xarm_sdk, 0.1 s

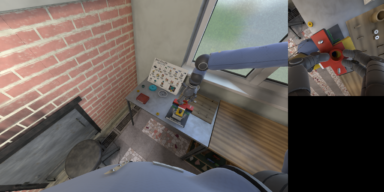R 631 -321 1003, -4 0 -100, 47 -88 -2, 33, tips 0 -29 159, 15 27 160, -15 27 160. Base. Head 2 50. Camera 134 -5 1669, 64 3 -77, 4 -100 -1
arm.set_servo_cartesian([630.8, -321.3, 1002.8, -179.0, 2.0, 27.8])
arm.set_gripper_position(186)
arm.move_thumb(0.0, -28.9, 158.9)
arm.move_index(15.2, 27.0, 160.1)
arm.move_middle(-15.2, 26.7, 160.3)
base.move(0.0, 0.0, 0.0)
head.move(2.0, 50.0)

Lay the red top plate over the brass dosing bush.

arm.set_servo_cartesian([631.7, -320.3, 998.8, -178.9, 1.9, 27.8])
arm.set_gripper_position(104)
arm.move_thumb(0.0, -20.9, 155.8)
arm.move_index(15.2, 21.1, 158.1)
arm.move_middle(-15.2, 19.7, 157.3)
